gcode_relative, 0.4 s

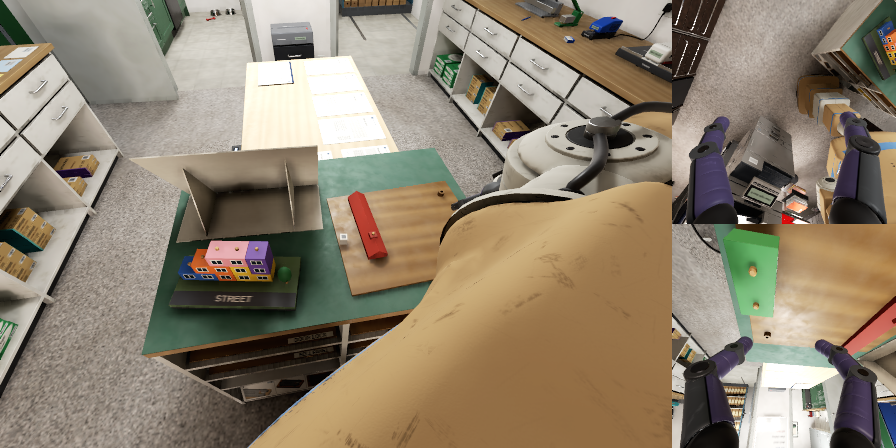R 117 -659 138, 43 -26 -87, 53 85 1, 74, tips 0 -45 146, 0 45 146. L 382 425 629, 0 0 -100, 0 -100 0, 126, tips 0 75 146, 0 -74 147. Base. Head -50 51. Camera 62 -60 663, 41 -48 -78, -76 -65 0

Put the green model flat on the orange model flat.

T1 G91 G1 X-32.7 Y-18.5 Z-19.4 A-0.1 B0.3 C-4.2 S74.4
T2 G91 G1 X-0.3 Y-0.1 Z0.0
